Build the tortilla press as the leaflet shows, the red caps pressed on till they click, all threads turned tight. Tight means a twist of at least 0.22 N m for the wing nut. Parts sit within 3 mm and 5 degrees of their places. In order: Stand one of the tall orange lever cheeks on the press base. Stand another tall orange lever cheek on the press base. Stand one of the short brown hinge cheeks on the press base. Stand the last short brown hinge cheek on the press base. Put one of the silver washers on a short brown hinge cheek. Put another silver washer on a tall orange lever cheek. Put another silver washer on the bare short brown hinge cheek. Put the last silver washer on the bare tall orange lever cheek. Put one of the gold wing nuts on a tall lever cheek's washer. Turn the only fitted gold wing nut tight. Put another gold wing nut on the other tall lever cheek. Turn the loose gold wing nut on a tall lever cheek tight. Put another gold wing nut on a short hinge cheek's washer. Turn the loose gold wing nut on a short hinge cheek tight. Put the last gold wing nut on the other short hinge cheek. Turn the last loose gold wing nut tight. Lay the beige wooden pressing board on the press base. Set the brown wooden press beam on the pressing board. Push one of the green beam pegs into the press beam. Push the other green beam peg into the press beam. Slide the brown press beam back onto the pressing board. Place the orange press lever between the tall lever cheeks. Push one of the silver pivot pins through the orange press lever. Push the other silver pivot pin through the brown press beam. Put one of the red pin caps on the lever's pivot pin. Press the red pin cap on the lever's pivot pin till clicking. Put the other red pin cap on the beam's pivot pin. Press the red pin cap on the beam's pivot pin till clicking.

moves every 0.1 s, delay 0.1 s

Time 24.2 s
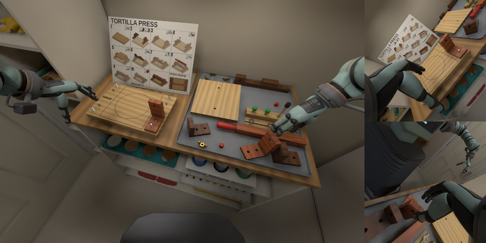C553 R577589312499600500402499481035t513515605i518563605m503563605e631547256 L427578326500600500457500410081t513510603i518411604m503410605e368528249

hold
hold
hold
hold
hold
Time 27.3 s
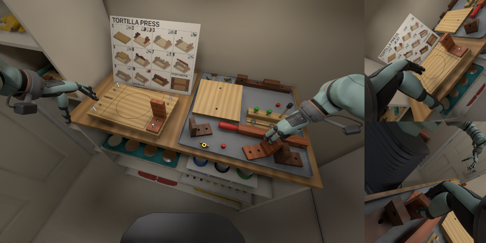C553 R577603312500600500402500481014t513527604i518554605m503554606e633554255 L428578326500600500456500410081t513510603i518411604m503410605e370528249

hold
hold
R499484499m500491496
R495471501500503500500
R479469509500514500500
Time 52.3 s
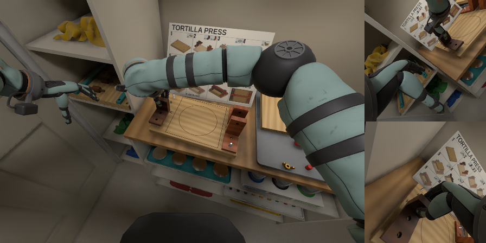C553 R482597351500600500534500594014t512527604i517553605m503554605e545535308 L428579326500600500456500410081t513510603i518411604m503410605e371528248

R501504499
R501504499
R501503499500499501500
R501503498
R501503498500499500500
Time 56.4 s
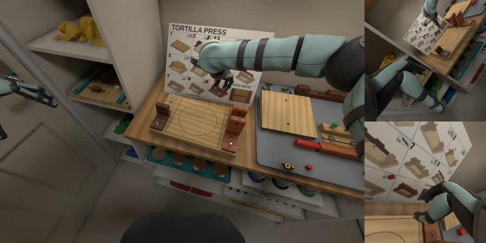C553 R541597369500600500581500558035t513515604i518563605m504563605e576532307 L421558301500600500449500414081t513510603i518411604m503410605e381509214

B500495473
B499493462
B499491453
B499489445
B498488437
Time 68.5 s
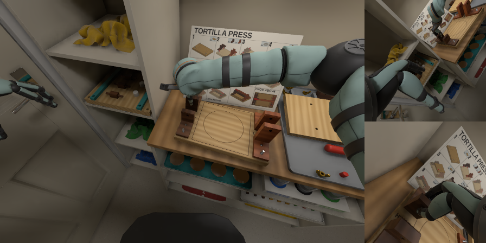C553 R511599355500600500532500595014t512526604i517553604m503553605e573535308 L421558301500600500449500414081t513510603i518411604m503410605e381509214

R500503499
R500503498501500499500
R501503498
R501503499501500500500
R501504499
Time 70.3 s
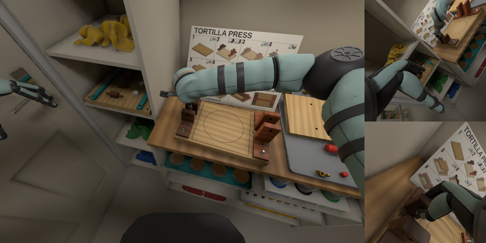C553 R511605355501600502533498594020t512523604i517556605m503556605e571539309 L421558301500600500449500414081t513510603i518411604m503410605e381509214

Rt501496500i500504500
hold
R501496499
R501487499t500499501
R501476499
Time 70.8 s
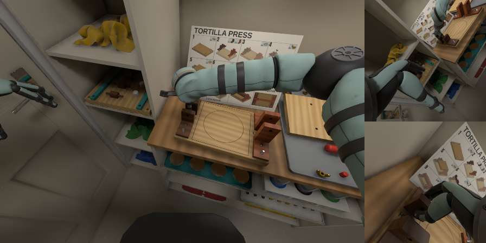C553 R511604355501600502533498594030t513518604i517561605m503561605e571538309 L421558301500600500449500414081t513510603i518411604m503410605e381509214

R501468499
R501463499
R501466499
R500474498
R501485499
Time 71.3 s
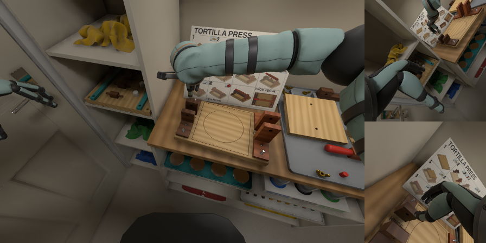C553 R511587355501600502533498594031t512517605i517561605m503561605e572529307 L421558301500600500449500414081t513510603i518411604m503410605e381509214

hold
R501498499
hold
Ri500500501
Rt500497500i500504501m500497498
Rt500489501i499513502m501486489
Rt500479500i497522500m501479476
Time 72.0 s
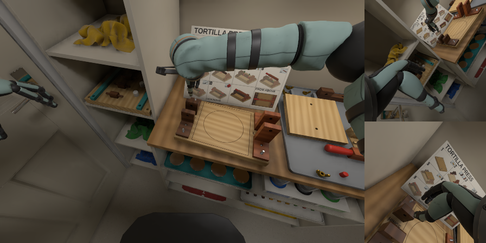C553 R511585355501600502533498594031t512517605i517562606m503560605e572527307 L421558301500600500449500414081t513510603i518411604m503410605e381509214

Rt501476499i496523498m502480463
Rt501482498m501489472
Rt500490498m501497483
Ri499502499m500500493
hold
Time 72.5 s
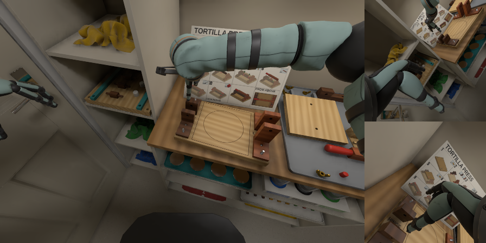C553 R511585355501600502533498594058t513491604i513587605m505536566e572527307 L421558301500600500449500414081t513510603i518411604m503410605e381509214

hold
R515499496500504500500t500503501i500497501
R531499493500508500500t500508501i500493497
R545498490500511500500t500510498i500488491
R554498487500514500500t500512493i500489488
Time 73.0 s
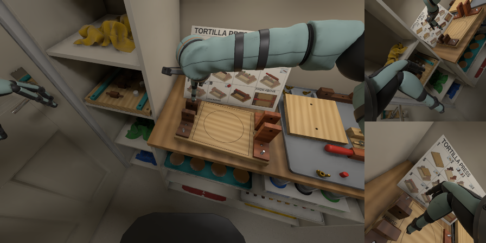C553 R518585354501600502538498592054t513492604i513582606m505537562e577525305 L421558301500600500449500414081t513510603i518411604m503410605e382509214

R557498486500515500500t500512487i500491488
R559498486499515500500t500510489i500490494
R559498486499516500500t501511492i501490497
R558499486499516500500t501510497i501495500
R558499486500516499500t500505499i500497499
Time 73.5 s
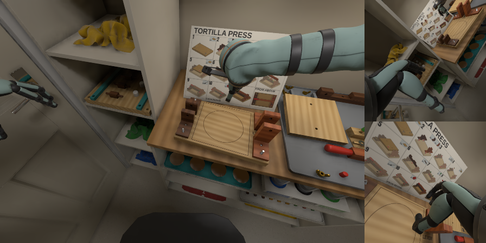C553 R548585347501600502562498578027t513511592i513564592m505537562e598521295 L421558301500600500449500414081t513510603i518411604m503410605e381509214

R559498486500516499500t500504499i501493498m500500498
R559498486499515500500t500501500i500498500m501500500
R559499486499515500500t500501500i500500501
R559499486500516500500t500501499i500499500
R558499487500516500500t500501500i500501500
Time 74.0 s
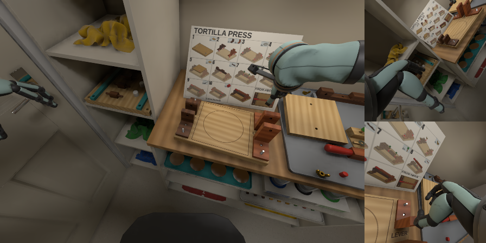C553 R580585339501600501582499557018t514517591i514559591m506537562e616520279 L421558301500600500449500414081t513510603i518411604m503410605e381509214

R557500487500515499500m499500500
R557502486500515499500
R557506486500516500500
R557510487500516500500
R555514487500515499500
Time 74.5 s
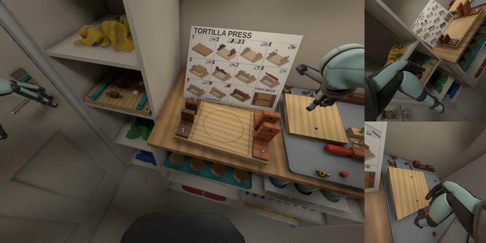C553 R613587332500600501596500529017t514518591i514560591m505537562e626523262 L421558301500600500449500414081t513510603i518411604m503410605e381509214

R554517487500515499500
R553519487500515500500
R552521487500515500500
R552521487500515499500
R552521487501515499500
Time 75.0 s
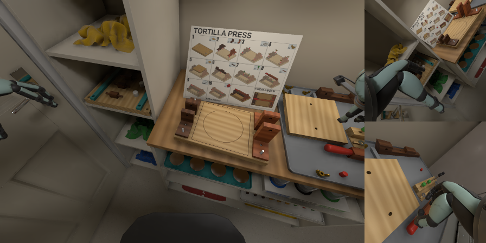C553 R643597325500600500600500500017t514518591i514560591m505537562e630527255 L421558301500600500449500414081t513510603i518411604m503410605e381509214

R551521488501515500500
R548522489500514500500
R532523493500509499500e497511515
R515521497501504499500e497508513
R504512499501502499500
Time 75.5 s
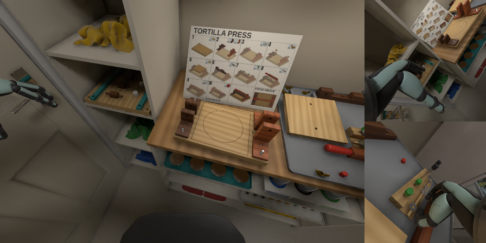C553 R669611319499600500597500475017t514518591i514560591m505537562e630533260 L421558301500600500449500414081t513510603i518411604m503410605e380509214

hold
hold
R499498499
hold
hold
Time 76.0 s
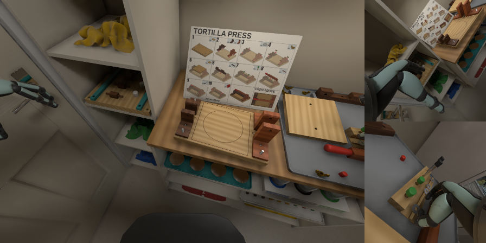C553 R670614319500600500596500473017t514518591i514560591m505537562e629534261 L421558301500600500449500414081t513510603i518411604m503410605e381509215

R498499500
hold
R498498500
hold
hold
hold
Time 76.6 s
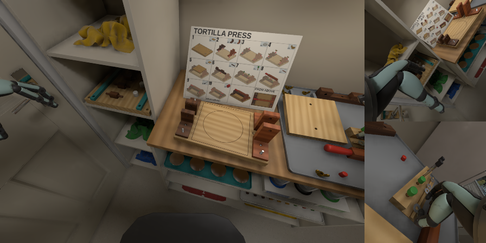C553 R670614319500600500596500473017t514518591i514560591m505537562e629534262 L421558301500600500449500414081t513510603i518411604m503410605e381509214

R499506499
R499513498
R499513498
R499510499
R500505499
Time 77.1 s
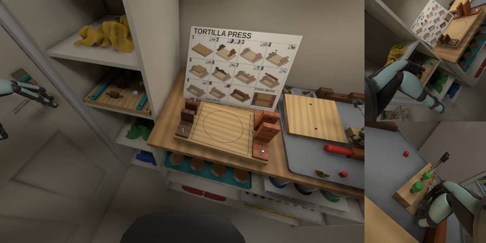C553 R670620319500600500596500473017t514518591i514560591m505537562e629536263 L421558301500600500449500414081t513510603i518411604m503410605e381509214

hold
hold
Rt500503500i500498501
Rt501509500i501492501
Rt501512500i501489501
R499499499t500501499i500499499
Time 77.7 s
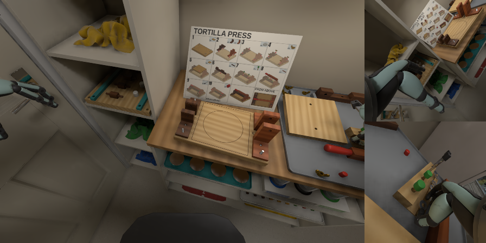C553 R670621319500600500596500473013t514521591i514557592m505537562e629537264 L421558301500600500449500414081t513510603i518411604m503410605e381509215

Rt500502498i500498498m501500497
hold
hold
Rt500501500i500499500m500500497
hold
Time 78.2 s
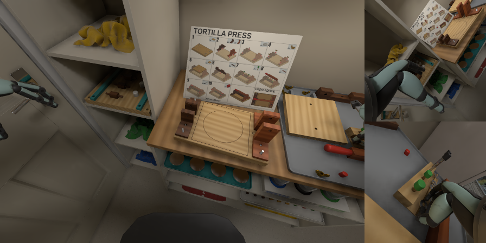C553 R670621319500600500596500473008t514524590i515554591m506537559e629537264 L421558301500600500449500414081t513510603i518411604m503410605e381509215

Ri500498500
hold
R499497500t500502500
R495487501500499500500t501502499
R488477503500497500500
R470477508500493500500
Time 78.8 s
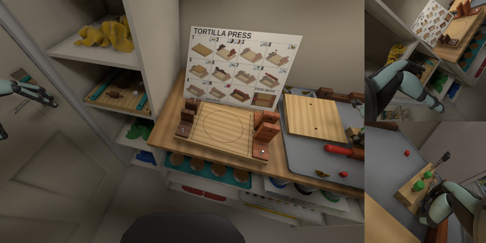C553 R669619319500600500596500474008t514524590i515554591m505537557e629536263 L421558301500600500449500414081t513510603i518411604m503410605e381509214

R453482513500490500500
R446484516500489500500
R444485517499488500500t500503500i501497499
R444485518500487501500t500503499
R444485518500488501500i501496498m500500499e491491515
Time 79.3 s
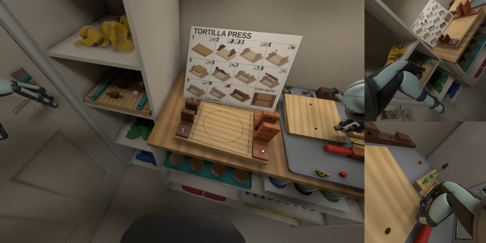C553 R645609327501600500600499492008t515524590i515554592m505537557e629531262 L421558301500600500449500414081t513510603i518411604m503410605e381509215

R444487517500488501500t500504498m500501498
R444488517500488500500
R444490517499488500500
R444493517499488501500t500504499m500500499
R444495517500488501500t500502499i500498499
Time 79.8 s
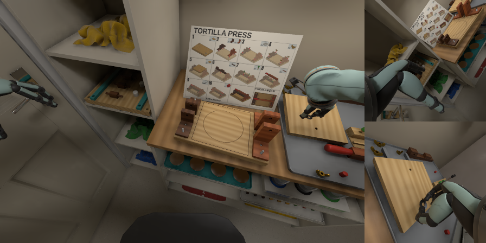C553 R614602337501600500599499515009t515524590i515554591m505538555e622528273 L421558301500600500449500414081t513510603i518411604m503410605e381509214

R444497517500488501500m500499501
R444497517500488501500
R444498517500487500500m500500502
R444499517501487500500
R444498517501488501500t500503499i501497499
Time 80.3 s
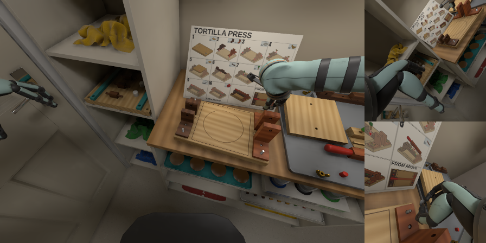C553 R582601347501600500592500538008t515524590i515554591m506537556e609528289 L421558301500600500449500414081t513510603i518411604m503410605e381509214

R445498517500488501500
R445499517500488500500t500504499m500500499
R444499517501488500500i500496499
R444498517501488501500m500500498
R445498517501488501500i500496498
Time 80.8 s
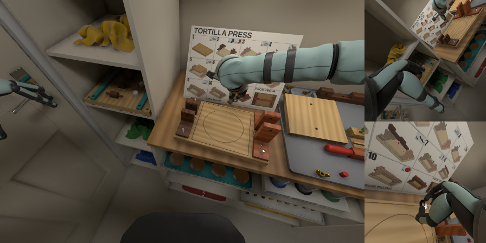C553 R551601357501600500581499559008t515524590i515554592m506537556e588531303 L421558301500600500449500414081t513510603i518411604m503410605e381509214

R446499517501487501500
R446500517500487501500
R451502516500489501500
R468511510501493501500
R485518504501496500500
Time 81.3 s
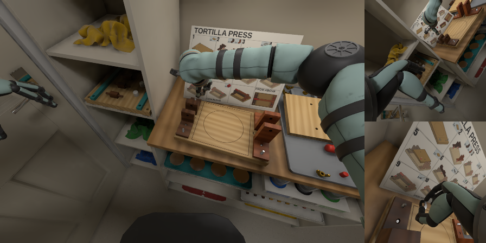C553 R520602367500600499565501576009t515524591i515554591m506537555e565537309 L421558301500600500449500414081t513510603i518411604m503410605e381509214

R497512502
R502503500
R502499499501500501500t499503499i500498499
Rm500500501
R501499499m500500502
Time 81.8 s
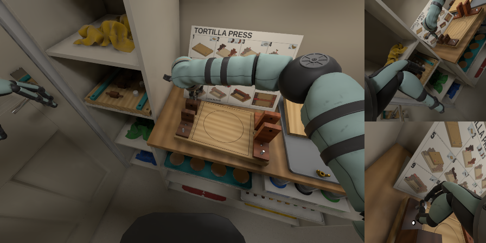C553 R516608369500600500563500578009t514524591i515554591m506537555e561542310 L421558301500600500449500414081t513510603i518411604m503410605e381509214

R502500499
R503502499
R503503499
R502502499
R501501499
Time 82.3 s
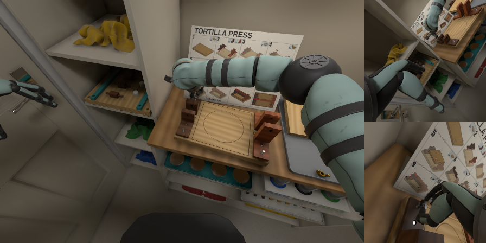C553 R517609369500600500563500578009t514524591i515554591m506537557e562543310 L421558301500600500449500414081t513510603i518411604m503410605e381509214

hold
hold
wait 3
R503498498
hold
hold
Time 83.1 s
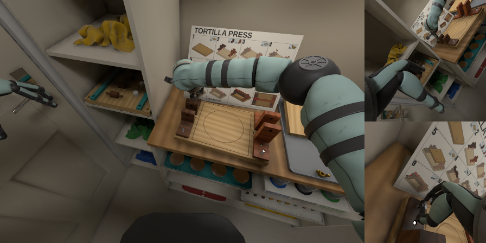C553 R517610369500600500563500578009t514524591i515554591m506537557e562543310 L421558301500600500449500414081t513510603i518411604m503410605e381509214

hold
R500498499
R499498500
R499498500
hold
hold
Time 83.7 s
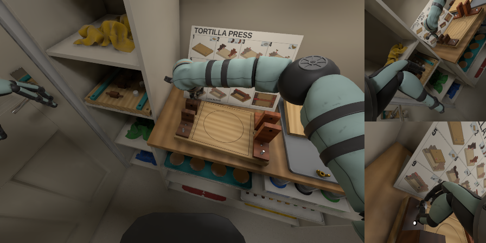C553 R517609369500600500563500578009t514524591i515554591m506537557e562543310 L421558301500600500449500414081t513510603i518411604m503410605e381509214

hold
R501500499t501503499i500497499
R502502499
R502502498t501504499m500500499
R501501498t501504498i501496498
R501501499m500500498
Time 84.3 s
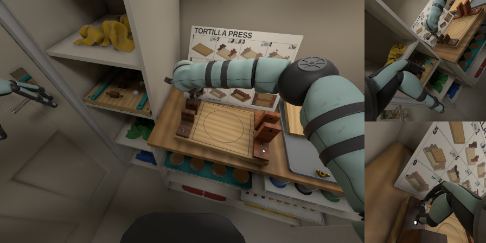C553 R517610369500600500563500578008t514525591i515554591m506537556e562544310 L421558301500600500449500414081t513510603i518411604m503410605e381509214

hold
Rt500504499i500497499
hold
hold
R501497499
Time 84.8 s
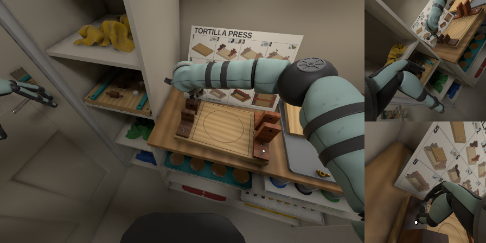C553 R517611369500600500563500578008t514525591i515553591m506537555e561544310 L421558301500600500449500414081t513510603i518411604m503410605e381509214

R501495499
R502496499
hold
R502501499
R502502499
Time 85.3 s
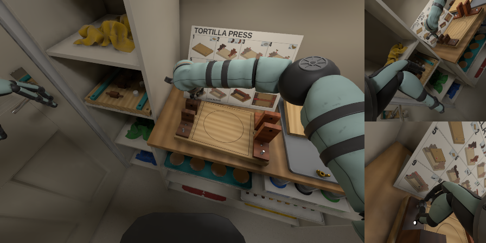C553 R517610369500600500563500578008t514525591i515553591m506537555e562543310 L421558301500600500449500414081t513510603i518411604m503410605e381509214

Rt501504498
hold
hold
hold
R501499499
